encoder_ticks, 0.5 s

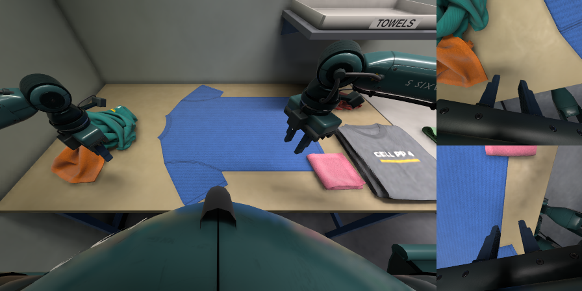R joints 99 55 -94 121 -84 90 -45, 385 -208 985, 1 -1 -100, -94 -35 0, 34. L joints 75 75 -78 116 83 -90 11, 393 351 928, 2 4 -100, -50 -87 -4, 34. Torso joints 385. Base. Head 0 50. Camera 106 0 1309, 64 0 -77, 0 -100 0
3176,2674,976,3421,1090,3077,1540,34,2906,2901,1159,3365,2996,1024,2168,34,385,0,0,2048,2048,2616

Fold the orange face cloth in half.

3176,2673,976,3421,1089,3077,1540,34,2842,3002,1145,3305,2972,1105,2257,34,385,0,0,2048,2048,2616
